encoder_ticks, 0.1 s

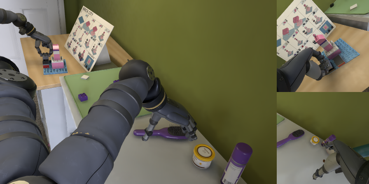R joints 65 110 -55 135 -108 73 -119, 370 -450 1051, 0 0 -100, 88 -48 0, 96, tips 15 -12 123, 21 106 124, 4 106 125, -13 107 122, -28 104 102. L joints 97 82 -121 77 130 -40 -55, 503 541 861, 0 0 -100, -88 47 -1, 25, tips 15 -26 124, 23 -66 125, 7 -66 125, -10 -42 56, -22 -42 51. Torso joints 676. Base. Camera -37 -701 1492, 62 56 -56, 71 -70 9
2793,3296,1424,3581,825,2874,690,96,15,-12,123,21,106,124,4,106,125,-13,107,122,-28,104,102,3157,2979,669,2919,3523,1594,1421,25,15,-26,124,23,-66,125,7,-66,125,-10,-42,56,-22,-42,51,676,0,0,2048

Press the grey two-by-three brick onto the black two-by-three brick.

2793,3295,1425,3581,825,2874,690,96,15,-12,123,21,106,124,4,106,125,-13,107,122,-28,104,102,3143,2975,670,2911,3540,1601,1404,11,20,-65,106,21,-46,117,6,-45,116,-10,-42,56,-21,-41,52,675,0,0,2048
